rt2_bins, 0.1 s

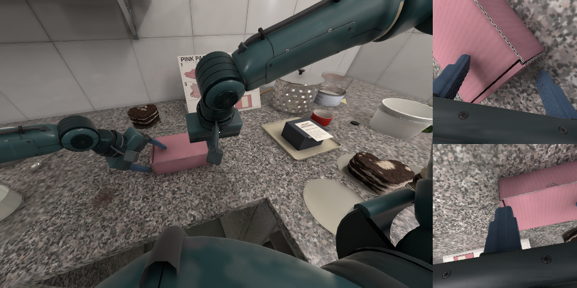R 397 -84 147, 39 -1 -92, 2 100 0, 0. L 485 95 52, 30 -49 -82, -37 73 -57, 85. Base. Head -15 42. Camera 110 -22 413, 72 -19 -67, -26 -97 0

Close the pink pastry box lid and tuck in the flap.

0 128 128 128 128 128 128 255 129 137 140 128 128 128 58 128 128 128 128 128
